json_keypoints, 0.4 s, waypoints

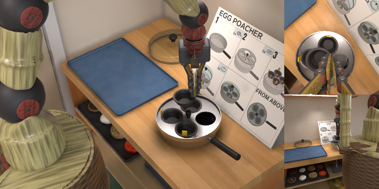R 553 124 145, 0 1 -100, 93 -37 0, 2. Camera 64 -912 1125, 22 72 -65, 93 -36 -9
{"arm": {"points": [552.7, 122.7, 265.1, 542.5, 127.8, 145.1, 562.8, 119.7, 145.0]}}

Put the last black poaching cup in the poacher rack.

{"arm": {"points": [594.8, 60.5, 262.1, 586.8, 65.7, 142.1, 603.7, 55.0, 142.1]}}
